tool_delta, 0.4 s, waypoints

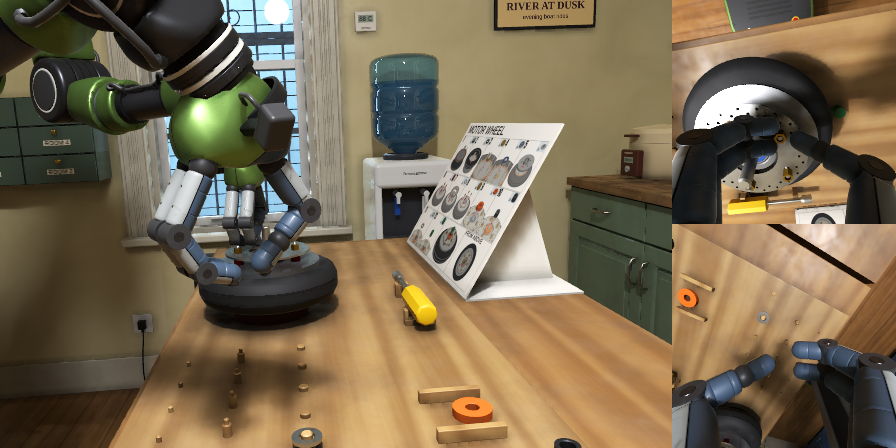R -76 116 413, 0 100 0, -81 0 -59, 16, tips 0 -17 130, 12 16 131, -12 16 131. L -134 177 818, 1 100 0, 16 0 99, 10, tips 0 14 130, 12 -13 130, -12 -13 131. Base. Camera 284, -1 18 98, 100 4 0

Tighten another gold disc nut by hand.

R499500500500500500501t500501500i500500500m500500500 L500501500500501496497t500497500i500502500m500502500 B500500500
